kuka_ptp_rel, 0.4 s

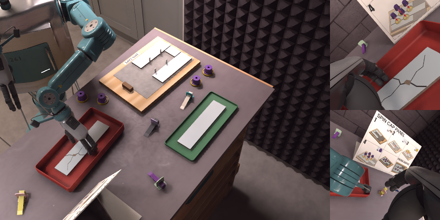R joints 129 18 -80 96 -98 98 -103, 508 -27 250, 0 0 -100, 100 0 0, 96, tips 15 -12 123, 21 106 124, 4 106 125. L joints 118 14 -115 84 71 -82 110, 622 121 18, 1 2 -100, -79 -62 -2, 71, tips 15 -3 124, 24 -88 125, 7 -89 126. Torso joints 224. Base. Camera 1408 192 1130, -59 19 -79, 34 94 -3

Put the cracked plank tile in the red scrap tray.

R: PTP_REL {A1 -0.01, A2 0.02, A3 -0.01, A4 0.06, A5 0.00, A6 0.00, A7 0.04}
L: PTP_REL {A1 1.50, A2 -0.07, A3 -0.34, A4 0.17, A5 1.39, A6 -0.04, A7 -0.44}
L: GRIP(66.0)
L: SET_thumb({thumb_x -0.2, thumb_y -5.6, thumb_z 1.1})
L: SET_index({index_x 0.0, index_y 2.4, index_z 0.0})
L: SET_middle({middle_x -0.2, middle_y 2.0, middle_z -0.3})
